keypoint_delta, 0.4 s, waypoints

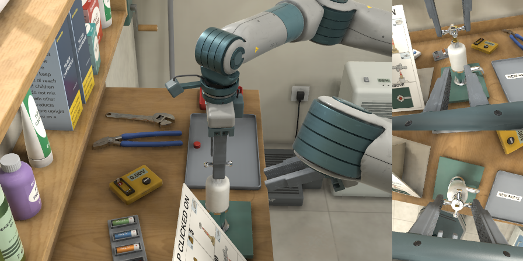R 37 722 800, 0 100 0, -4 0 100, 57. L 149 765 794, -91 42 4, 4 0 100, 26. Base. Camera 1775, -1 62 78, 100 1 0

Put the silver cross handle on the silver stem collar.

R500511500500501511501501491 L500500500 B500500500
